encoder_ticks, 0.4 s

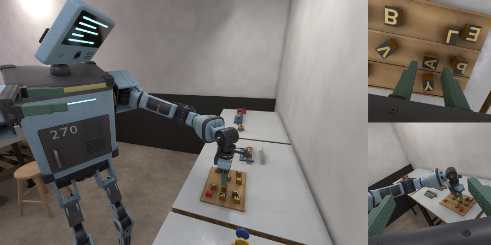R joints 72 38 -23 121 -75 56 -5, 412 -72 492, 14 99 -7, 98 -15 -13, 110. L joints 74 43 -55 65 -116 90 40, 569 411 64, 1 0 -100, 43 -90 1, 36. Torso joints 483. Base. Camera 918 -134 578, -69 63 -36, 68 73 -3
2862,2479,1782,3429,1198,2683,1987,110,2887,2539,1427,2786,732,3073,2499,36,483,0,0,2048

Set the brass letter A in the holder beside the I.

2862,2479,1782,3430,1198,2683,1987,110,2867,2526,1421,2759,723,3038,2490,36,483,0,0,2048
